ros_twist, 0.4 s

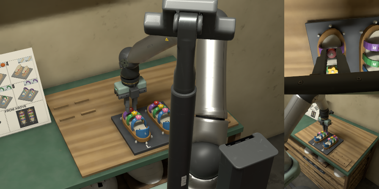R 508 25 91, 0 1 -100, 0 -100 -1, 18. Base. Camera -688 532 1141, 72 -33 -61, -43 -91 -1

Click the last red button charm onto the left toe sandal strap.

twist: {linear: {x: 0.000, y: 0.000, z: -0.014}, angular: {x: -0.02, y: 0.01, z: 0.00}}
gripper: {position: 0.000}
cmd_vel: {linear: {x: 0.000, y: 0.000}, angular: {z: 0.000}}
